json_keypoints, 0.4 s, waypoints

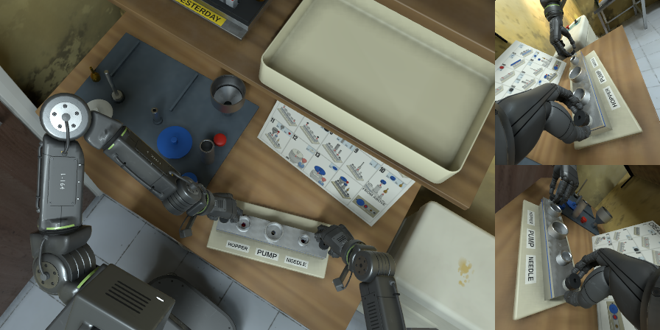R 494 -213 94, 0 0 -100, 35 94 0, 31, tips 13 18 104, 20 61 106, 5 62 106, -8 34 55, -18 33 50. L 388 39 93, 0 1 -100, -63 78 1, 31, tips 13 -18 104, 20 -61 105, 6 -61 106, -8 -34 56, -18 -33 50. Base. Camera 182 -125 1251, 29 17 -94, 60 -79 5
{"right": {"points": [493.6, -214.0, 214.0, 484.8, -237.4, 93.9, 502.7, -189.6, 94.2], "thumb": [13.0, 17.6, 104.2], "index": [20.4, 60.8, 105.6], "middle": [5.4, 61.6, 105.6], "ring": [-8.1, 33.7, 55.3], "little": [-17.9, 32.8, 50.1]}, "left": {"points": [388.7, 37.9, 213.4, 372.5, 58.4, 93.6, 404.4, 19.2, 93.3], "thumb": [12.7, -17.8, 104.1], "index": [19.7, -61.0, 105.3], "middle": [5.8, -61.0, 105.6], "ring": [-8.0, -33.9, 55.7], "little": [-17.9, -32.7, 50.0]}, "base": [0.0, 0.0, 0.000]}

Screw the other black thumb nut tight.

{"right": {"points": [494.9, -213.4, 213.6, 500.4, -227.8, 93.5, 487.8, -197.8, 93.7], "thumb": [13.5, 31.5, 101.5], "index": [19.3, 51.9, 104.0], "middle": [5.3, 53.8, 103.0], "ring": [-8.1, 33.6, 53.3], "little": [-17.4, 32.8, 48.5]}, "left": {"points": [389.4, 39.3, 213.1, 370.5, 41.6, 93.2, 407.3, 36.6, 93.0], "thumb": [13.2, -25.1, 103.5], "index": [19.7, -55.6, 104.8], "middle": [5.3, -54.5, 104.5], "ring": [-8.0, -33.9, 54.7], "little": [-17.8, -32.7, 49.1]}, "base": [-0.1, 0.1, 0.000]}
